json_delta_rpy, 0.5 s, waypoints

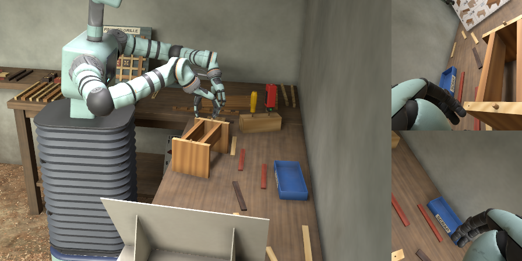R 522 -336 281, 1 1 -100, 99 17 1, 44, tips 13 11 104, 17 67 106, 4 68 105. L 564 -18 201, 5 -6 -100, -50 86 -8, 18, tips 13 -24 104, 18 -55 105, 4 -54 105. Base. Camera 569 -1835 893, -5 91 -41, 100 6 2

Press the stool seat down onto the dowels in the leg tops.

{"right": {"position": {"x": 0.6, "y": 0.9, "z": -0.1}, "rotation": {"roll": -0.1, "pitch": 0.1, "yaw": 0.0}, "thumb": {"thumb_x": 0.1, "thumb_y": 0.1, "thumb_z": 0.0}, "index": {"index_x": 0.0, "index_y": 0.1, "index_z": 0.0}, "middle": {"middle_x": 0.0, "middle_y": 0.1, "middle_z": 0.0}}, "left": {"position": {"x": 0.9, "y": 0.8, "z": -0.7}, "grip": 0.22, "thumb": {"thumb_x": 0.5, "thumb_y": 0.4, "thumb_z": 0.6}, "index": {"index_x": 0.0, "index_y": 0.1, "index_z": 0.0}, "middle": {"middle_x": -0.4, "middle_y": -0.7, "middle_z": 0.2}}, "base": {"forward": 34.7, "left": 14.3, "turn_left": 15.2}}
